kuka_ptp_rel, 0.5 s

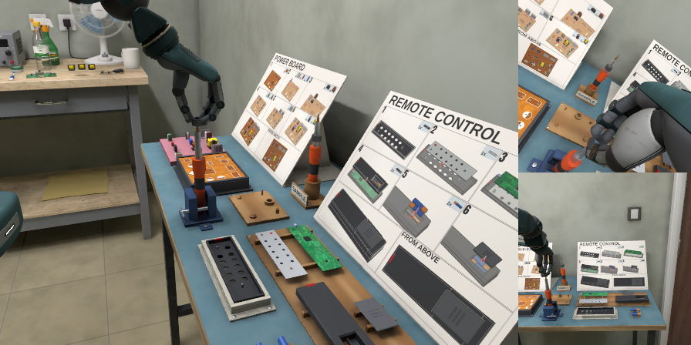R joints -19 -2 109 37 11, 510 179 220, -5 11 -99, 98 17 -3, 11, tips 16 33 124, 24 58 125, 6 60 125. Torso joints 492. Base. Camera 614 -568 431, 2 92 -40, 100 -1 2

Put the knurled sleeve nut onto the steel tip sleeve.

PTP_REL {A1 -0.10, A2 5.91, A3 -6.15, A4 9.26, A5 0.00}
GRIP(0.0)
